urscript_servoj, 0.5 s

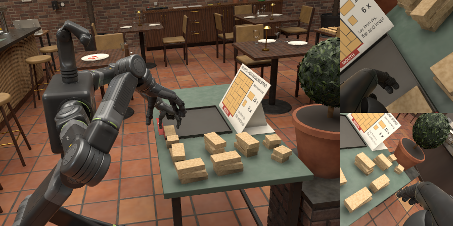R joints 108 81 -59 128 -78 91 -149, 331 -290 349, 0 0 -100, 94 35 0, 96, tips 15 -12 123, 21 106 124, 4 106 125, -13 107 122, -28 104 102. L joints 78 62 -91 127 44 -68 68, 427 216 59, -5 1 -100, -99 9 5, 74, tips 15 -3 124, 23 -92 126, 6 -92 125, -10 -40 66, -21 -39 59. Torso joints 269. Base. Camera 198 -1231 783, 15 90 -41, 98 -19 -7
servoj([1.8851, 1.4149, -1.0322, 2.2397, -1.3578, 1.5880, -2.5969]) # right
rq_move(0) # right
set_thumb([0.015, -0.012, 0.123]) # right
set_index([0.021, 0.106, 0.124]) # right
set_middle([0.004, 0.106, 0.125]) # right
set_ring([-0.013, 0.107, 0.122]) # right
set_little([-0.028, 0.104, 0.102]) # right
servoj([1.3632, 1.0857, -1.5834, 2.2094, 0.7674, -1.1824, 1.1954]) # left
rq_move(58) # left
set_thumb([0.015, -0.003, 0.124]) # left
set_index([0.023, -0.092, 0.126]) # left
set_middle([0.006, -0.092, 0.125]) # left
set_ring([-0.010, -0.040, 0.066]) # left
set_little([-0.021, -0.039, 0.059]) # left
set_torso([0.269])
set_base([0.000, 0.000, 0.0000])

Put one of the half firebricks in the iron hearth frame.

servoj([1.8856, 1.4141, -1.0319, 2.2403, -1.3576, 1.5888, -2.5957]) # right
servoj([1.3848, 0.7708, -1.5744, 2.2384, 0.6804, -1.4180, 1.4143]) # left
set_thumb([0.015, -0.002, 0.124]) # left
set_index([0.024, -0.092, 0.126]) # left
set_middle([0.006, -0.091, 0.125]) # left
set_base([0.000, 0.000, -0.0002])
